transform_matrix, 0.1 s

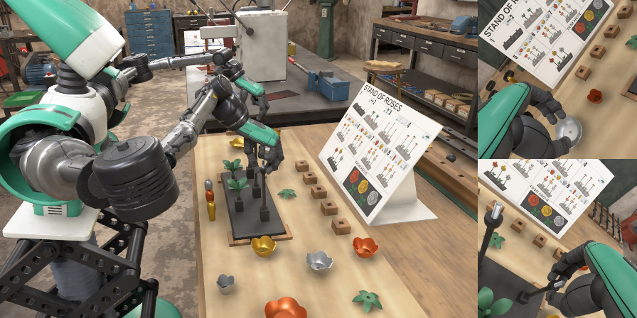R 495 -107 184, 0 0 -100, 100 2 0, 10, tips 15 35 124, 24 61 125, 6 60 125, -10 42 56, -22 42 51. L 540 319 164, 0 0 -100, -91 41 0, 25, tips 15 -27 124, 24 -67 125, 6 -67 125, -10 -40 66, -22 -39 59. Base. Camera 360 -895 598, 9 89 -44, 99 -12 -4
right matrix: -0.017 1.000 -0.004 0.495 1.000 0.017 0.003 -0.107 0.003 -0.004 -1.000 0.184; gripper: 0.010; thumb: 0.015 0.035 0.124; index: 0.024 0.061 0.125; middle: 0.006 0.060 0.125; ring: -0.010 0.042 0.056; little: -0.022 0.042 0.051
left matrix: -0.410 -0.912 0.004 0.540 -0.912 0.410 -0.002 0.319 0.000 -0.005 -1.000 0.164; gripper: 0.025; thumb: 0.015 -0.027 0.124; index: 0.024 -0.067 0.125; middle: 0.006 -0.067 0.125; ring: -0.010 -0.040 0.066; little: -0.022 -0.039 0.059
base: 0.000 0.000 0.000

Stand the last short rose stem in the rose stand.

right matrix: -0.017 1.000 -0.004 0.495 1.000 0.017 0.003 -0.107 0.004 -0.004 -1.000 0.184; gripper: 0.022; thumb: 0.015 0.028 0.124; index: 0.024 0.066 0.125; middle: 0.006 0.067 0.125; ring: -0.010 0.040 0.058; little: -0.022 0.041 0.053
left little: -0.021 -0.039 0.059
